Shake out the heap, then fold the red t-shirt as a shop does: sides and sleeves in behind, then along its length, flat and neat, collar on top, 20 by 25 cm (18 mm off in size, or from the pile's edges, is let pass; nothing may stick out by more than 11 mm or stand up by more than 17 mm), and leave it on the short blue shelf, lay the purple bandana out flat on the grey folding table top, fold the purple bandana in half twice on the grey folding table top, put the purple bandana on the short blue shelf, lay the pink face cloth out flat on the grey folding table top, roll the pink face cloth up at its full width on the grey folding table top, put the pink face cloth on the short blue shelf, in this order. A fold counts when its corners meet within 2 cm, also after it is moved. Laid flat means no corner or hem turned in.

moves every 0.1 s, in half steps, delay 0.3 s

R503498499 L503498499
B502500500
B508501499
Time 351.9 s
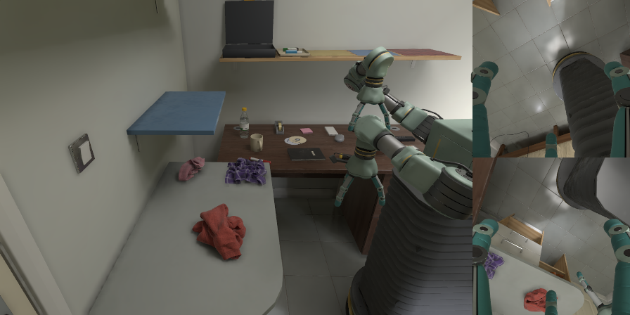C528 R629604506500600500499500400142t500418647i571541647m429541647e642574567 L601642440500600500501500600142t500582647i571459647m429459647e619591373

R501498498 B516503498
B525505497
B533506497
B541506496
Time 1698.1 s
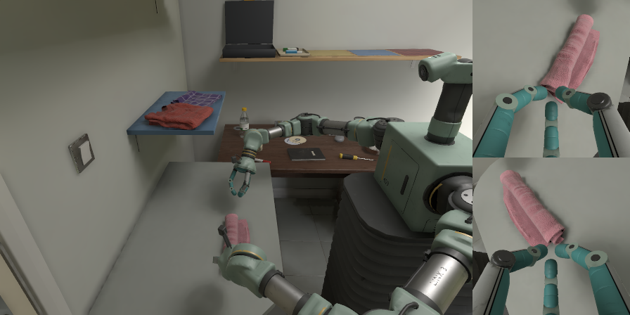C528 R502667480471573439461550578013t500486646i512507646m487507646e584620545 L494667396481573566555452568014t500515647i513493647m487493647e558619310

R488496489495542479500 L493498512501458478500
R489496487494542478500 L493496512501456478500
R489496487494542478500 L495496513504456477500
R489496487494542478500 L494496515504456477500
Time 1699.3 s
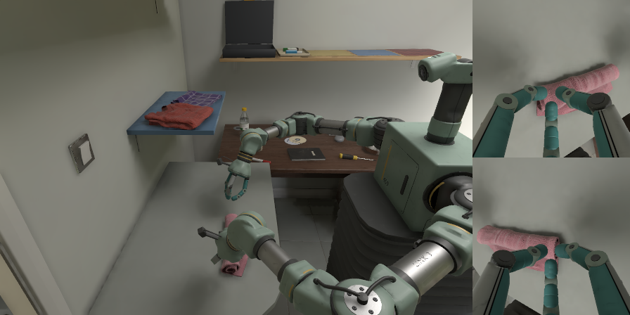C528 R494666474463583459539554574013t500486646i512507646m487507646e575616538 L489666403470583547474446580014t500515647i513493647m487493647e551613320

R489498478494542478500 L494498519503458479500
R486500479494544478500 L491498520503458479500
R487500477494542478500 L493500521503458479500
R487502477495542479500 L493500521503456479500
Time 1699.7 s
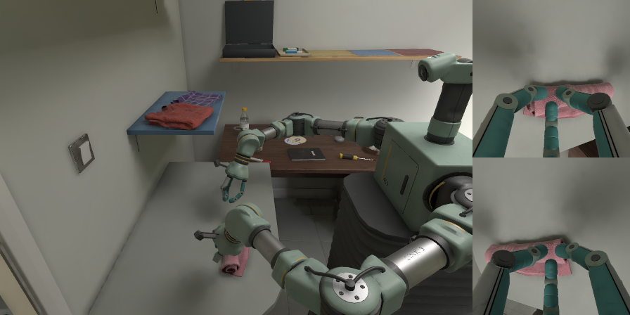C528 R491667471464586465563550559013t500486646i512507646m487507646e571615534 L487667406471586541448450569014t500515647i513493647m487493647e548612325

R487500477495542479500 L493502521503456479500
R488502475495544479500 L492502523503456479500
R488502475494544478500 L492502523503458479500
R488502475493544480500 L492502523503458479500
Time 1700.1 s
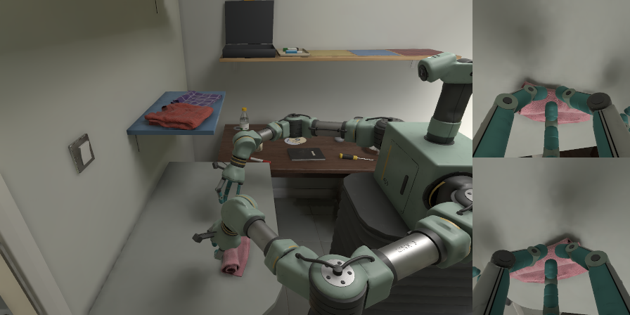C528 R489667468467590470581543540013t500486646i512507646m487507646e566614528 L485667410472589535427457552014t500515647i513493647m487493647e545611332

R487502474493542480500 L492502523503458479500
R487502474494542481500 L492504523503458479500
R487504474495540479500 L494504524503458479500
R489504478496536482500 L495504522503464481500
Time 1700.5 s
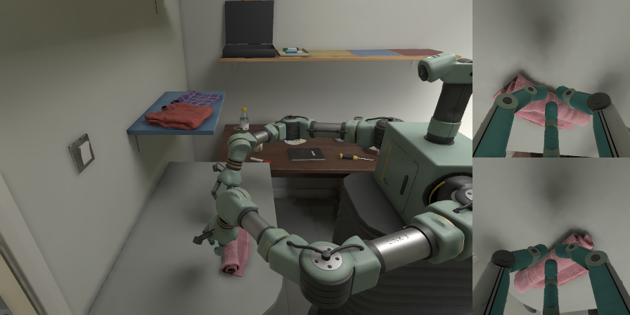C528 R487668464471592474592534519013t500486646i512507646m487507646e561614522 L484668413475592530413465534014t500515647i513493647m487493647e542611339

R493504483496528486500 L496502516503472486500
R499500490498518492500 L498502508500484491500
R501498494
hold
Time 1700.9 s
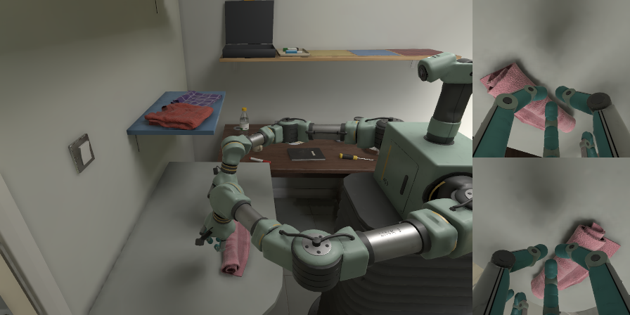C528 R484669460477595477597522493013t500486646i512507646m487507646e557614514 L482669417481595526403478509014t500515647i513493647m487493647e540611347

hold
hold
Lt500499500
Lt500491499i500500502m500500502
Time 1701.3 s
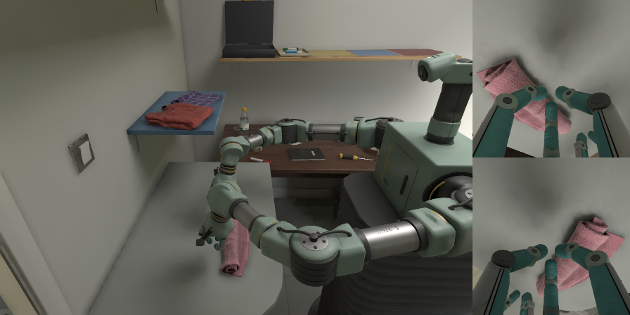C528 R484670459478595478597519487013t500486646i512507646m487507646e556614512 L482670418482595525402481504014t500515647i513493647m487493647e540611350

Lt500476497i501497505m500500504
Lt500461488i498497506m495497508
Lt500465486i503494507m498500506
Lt500477488i498498503
Lm502502501
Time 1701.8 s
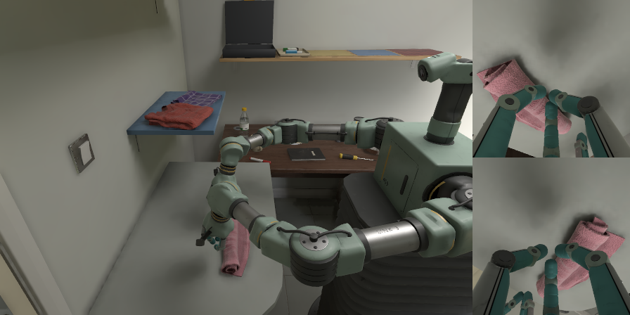C528 R484670459478595478597519487013t500486646i512507646m487507646e556614512 L482670418482595525402481504007t500499646i514491651m486492650e540611350

Lt500494495m503502500
Lt500501501i497503497m505502497
Lt500512508i497505486m506503485
Lt500521512i500504468m501500467
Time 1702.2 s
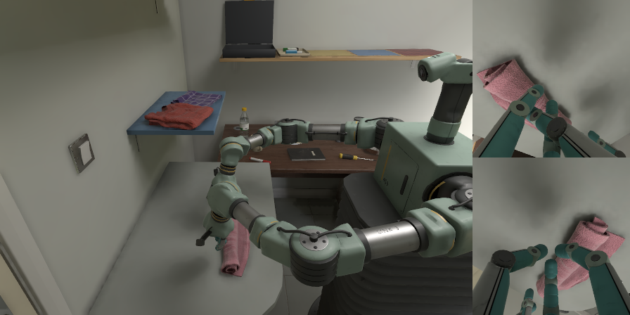C528 R484670459478595478597519487013t500486646i512507646m487507646e556614512 L482670418482595525402481504029t500469632i513487655m483492656e540611350

Lt500529514i507500460m497497459
Lt500519508i509496469m492494472
Lt500515507i504496481
Lt500508503i503497496m497497493
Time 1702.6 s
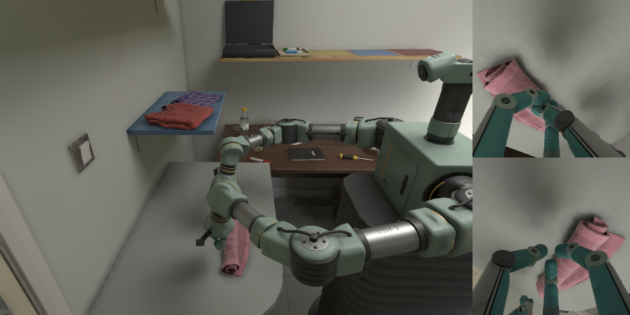C528 R484670459478595478597519487013t500486646i512507646m487507646e556614512 L482670418482595525402481504013t500478637i510495635m490497633e540611350

Lt500504501i501499497
Lm498499497
Rt500507501i500501502m500500502 Li500500498
Rt500523498i502503506m500500505
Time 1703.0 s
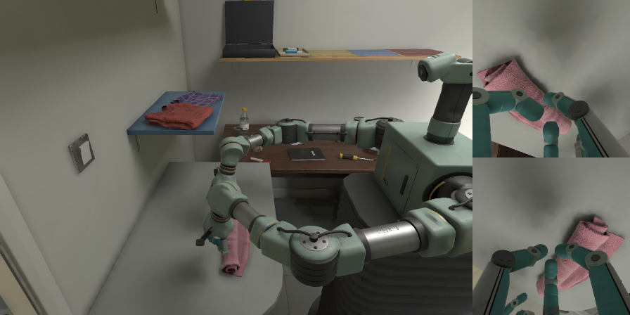C528 R484670459478595478597519487013t500486646i512507646m487507646e556614512 L482670418482595525402481504010t500498646i516491610m485491610e540611350

Rt500539489i502505508m495503508
Rt500537485i499504506m498501506
Rt500524487i496501502
Rt500511492i495498500m501499501
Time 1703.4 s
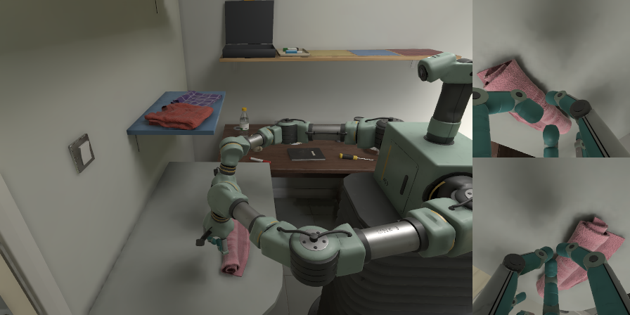C528 R484670459478595478597519487009t500494647i514509649m486508649e556614512 L482670418482595525402481504010t500500647i516490608m483490608e540611350

Rt500503498i498499500m504497500
Rt500496503i498498497m505497496
Rt500489507i498496486m507497485
Rt500476513i501497468m502500467
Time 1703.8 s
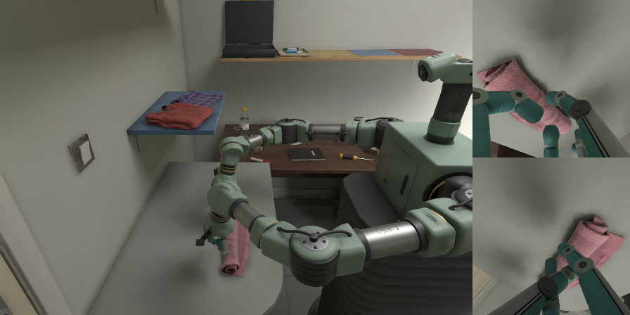C528 R484670459478595478597519487029t500532632i512512655m483509655e556614512 L482670418482595525402481504010t500500647i516490608m483490608e540611350

Rt500473513i505499460m496503461
Rt500481508i508503472m492505473
Rt500486507
Rt500492503i503503493m497503496
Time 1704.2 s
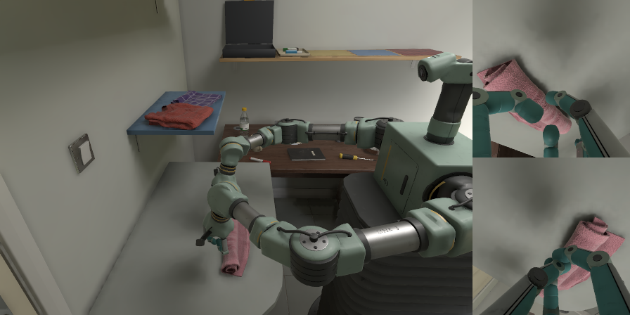C528 R484670459478595478597519487013t500522637i510505634m490504633e556614512 L482670418482595525402481504010t500500647i516490608m483490608e540611350

Rt500496501i502502495m497502497
Rm498501496 L504496500
R505498498 B501500500
R510498499 L510496499 B503500500
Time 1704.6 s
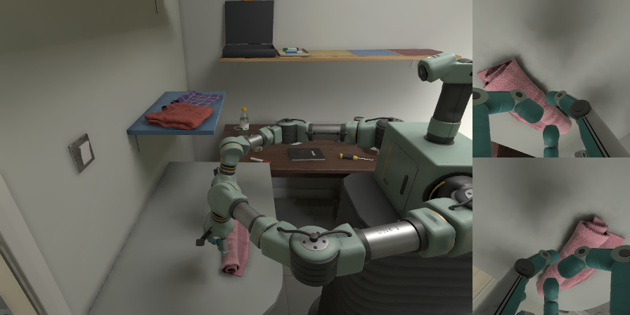C528 R484670459478595478597519487009t500502646i515509611m485509612e556614512 L482670418482595525402481504010t500500647i516490608m483490608e540611350

R514498499 L514498496 B505500500
R517498498 L518498496 B508499500
R523498496 L523500496 B510499500
R527498496 L527498496 B512499500
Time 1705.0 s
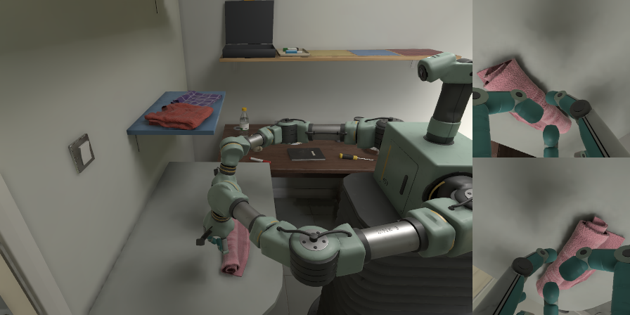C528 R484670459478595478597520487009t500500647i516510608m483509608e555614512 L482669418482595525402481504010t500500647i516490608m483490608e539611350

R531498497 L531498497 B513499500
R537496495 L538496493 B514499500
R540496494 L541496493 B515499500
R542496493 L542498493 B516499500
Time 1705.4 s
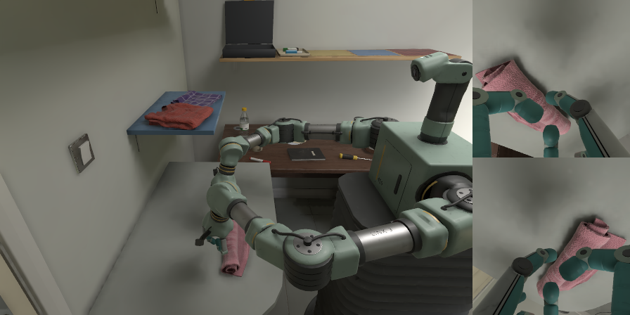C528 R483670459478595478597520487010t500500647i516510608m483509608e553614515 L481670418482595525402480504010t500500647i516490608m483490608e536611348

R542496493 L542498493 B517499500
R542498493 L541498495 B517499500
R542498493 L542498493 B517498500
R541498493 L541496493 B517498500
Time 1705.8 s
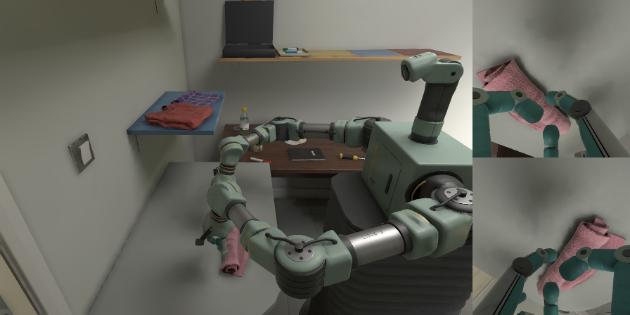C528 R483669459478595478597520487010t500500647i516510608m483509608e549614519 L482670418482595525402480504010t500500647i516490608m483490608e531611344

R540496494 L540496494 B516499500
R537498495 L537496495 B515499500
R536496492 L535498494 B513499500
R533496493 L533498493 B512499500
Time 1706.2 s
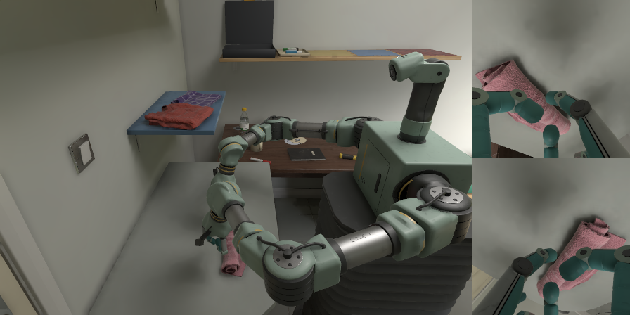C528 R483670459478595478597520487010t500500647i516510608m483509608e544615524 L481670418482595525402480504010t500500647i516490608m483490608e526612341

R529498497 L530498496 B510499500
R524498497 L525496496 B509499500
R518498496 L517498498 B506500500
R514496496 L512496500 B504500500
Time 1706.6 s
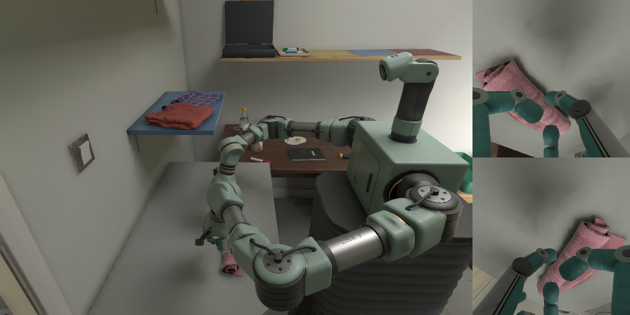C528 R483670459478595478597520487010t500500647i516510608m483509608e541615527 L481670418482595525402480504010t500500647i516490608m483490608e521612339

L508498498
R505496498
hold
hold
